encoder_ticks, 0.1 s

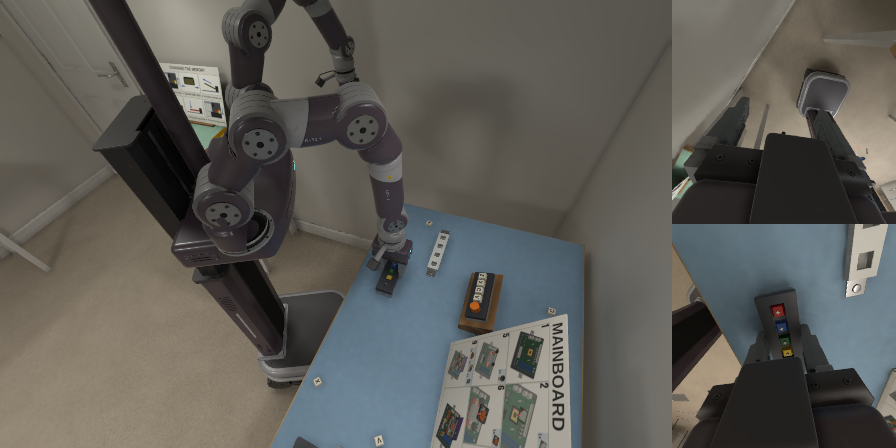R joints -7 41 43 91 0 5 -54, 386 -145 32, 0 0 -100, 87 -49 0, 45. L joints 42 19 29 102 0 30 -42, 328 428 207, 0 0 -100, 0 -100 0, 94. Torso joints 847. Base. Camera 303 -645 805, -6 67 -74, 99 -5 -13
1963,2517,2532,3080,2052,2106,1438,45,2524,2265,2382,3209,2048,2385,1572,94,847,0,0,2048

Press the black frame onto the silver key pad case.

1964,2531,2534,3070,2053,2100,1438,35,2524,2265,2381,3209,2048,2385,1572,94,847,0,0,2048
